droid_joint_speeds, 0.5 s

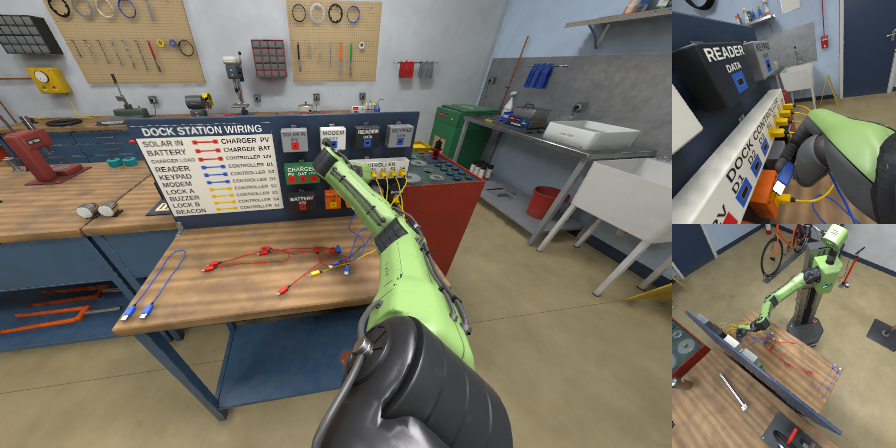R joints 32 67 75 -100 126, 409 -765 216, 39 -62 -68, -82 -56 3, 0, tips -8 49 116, 19 41 118, 6 45 62, -10 44 56. Torso joints 664. Base. Head -60 36. Camera 95 -76 556, 41 -70 -58, -86 -50 0

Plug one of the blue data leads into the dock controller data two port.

[-1.28, 0.65, 0.17, 0.32, 0.55, 1.00, 0.003, 0.027, -0.017, 0.005, -0.023, -0.014, 0.000, -0.001, 0.002, 0.000, -0.002, 0.000, 0.000, 0.000, 0.000, 0.000, 0.00, 0.00]
